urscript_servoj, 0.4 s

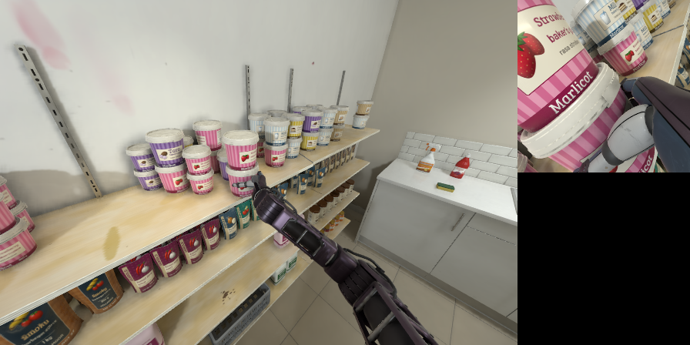R joints 53 27 -45 99 0 -55 134, 676 -71 1375, 72 67 -17, 68 -73 0, 81, tips 12 -7 104, 18 98 98, 3 97 102, -11 96 99, -23 90 84. Torso joints 938. Base. Head -11 28. Camera 143 -22 1687, 87 -17 -47, -19 -98 0
servoj([0.9175, 0.4762, -0.7797, 1.7256, -0.0065, -0.9653, 2.3358])
rq_move(0)
set_thumb([0.012, -0.007, 0.104])
set_index([0.018, 0.098, 0.098])
set_middle([0.003, 0.097, 0.102])
set_ring([-0.011, 0.096, 0.099])
set_little([-0.023, 0.090, 0.084])
set_torso([0.938])
set_base([0.000, 0.000, 0.0000])
set_head([-0.1914, 0.4884])

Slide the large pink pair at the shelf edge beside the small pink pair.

servoj([0.8850, 0.3719, -0.8080, 1.8296, -0.1057, -1.1151, 2.3455])
rq_move(11)
set_thumb([0.013, 0.025, 0.106])
set_index([0.017, 0.084, 0.102])
set_middle([0.004, 0.082, 0.105])
set_ring([-0.011, 0.087, 0.102])
set_base([0.000, 0.000, 0.0004])
set_head([-0.1886, 0.4875])
